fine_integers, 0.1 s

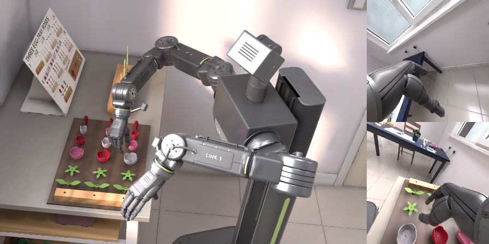R 424 -183 118, -21 16 -96, 66 75 -1, 15, tips 13 20 104, 13 58 105, 5 36 62, -9 34 55, -18 33 50. L 484 272 353, 0 0 -100, -94 -34 0, 81, tips 13 10 103, 18 -89 104, 3 -90 105, -11 -90 102, -24 -88 86. Base. Camera 726 1116 1402, -28 -71 -65, -95 29 10
42418,-18257,11843,-10189,-26959,-1178,1476,1271,2003,10404,1280,5833,10509,533,3643,6187,-854,3403,5509,-1833,3269,5015,48363,27242,35276,25690,-18070,-29,8060,1266,1037,10329,1772,-8905,10425,332,-8954,10525,-1054,-9011,10210,-2367,-8788,8574,0,0,0

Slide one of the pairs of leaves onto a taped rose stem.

43306,-11775,9797,-8362,-27101,-1287,1481,1276,2034,10441,1271,5823,10504,450,3652,6211,-863,3434,5510,-1813,3271,5023,48369,27251,35266,25681,-18066,-30,8060,1264,1036,10330,1773,-8905,10425,332,-8954,10525,-1055,-9011,10210,-2367,-8788,8574,-2,-8,1
